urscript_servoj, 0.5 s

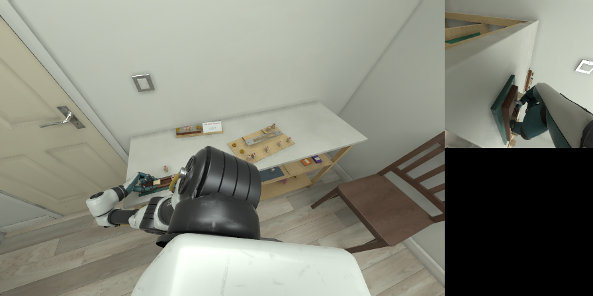R joints 29 3 39 -54 -102 51, 373 -407 30, -80 -30 -51, 35 -93 0, 16, tips 14 25 124, 15 68 126, 7 44 68, -10 40 60, -21 39 54. Torso joints 420. Base. Head -85 49. Camera 1 -81 720, 5 -65 -76, -100 -9 1
servoj([0.5088, 0.0609, 0.6805, -0.9483, -1.7751, 0.8869])
rq_move(213)
set_thumb([0.014, 0.025, 0.124])
set_index([0.015, 0.068, 0.126])
set_middle([0.007, 0.044, 0.068])
set_ring([-0.010, 0.040, 0.060])
set_little([-0.021, 0.039, 0.054])
set_torso([0.420])
set_base([0.000, 0.000, 0.0000])
set_head([-1.4850, 0.8575])

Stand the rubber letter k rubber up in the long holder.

servoj([0.4578, 0.0705, 0.8770, -0.9507, -1.8416, 0.7808])
rq_move(255)
set_thumb([0.015, 0.033, 0.123])
set_index([0.016, 0.061, 0.124])
set_middle([0.007, 0.045, 0.065])
set_ring([-0.011, 0.042, 0.058])
set_little([-0.021, 0.041, 0.052])
set_base([0.000, 0.000, 0.0002])
set_head([-1.4833, 0.8575])
